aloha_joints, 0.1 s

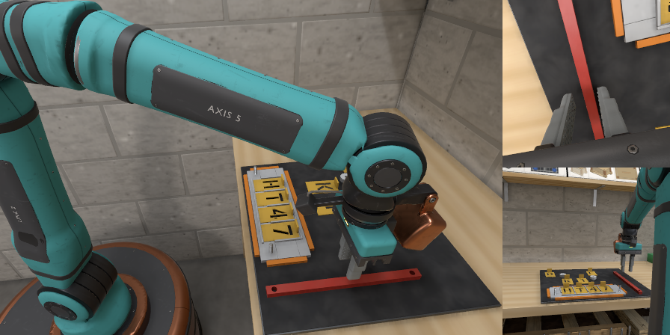R joints -3 4 105 0 72 -17, 682 33 74, 0 1 -100, -34 94 1, 28. Camera 605 -293 507, -21 77 -60, 97 24 -3
[-0.054, 0.065, 1.825, 0.005, 1.250, -0.299, 0.25]

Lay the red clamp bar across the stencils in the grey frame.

[-0.053, 0.081, 1.877, 0.005, 1.182, -0.300, 0.25]
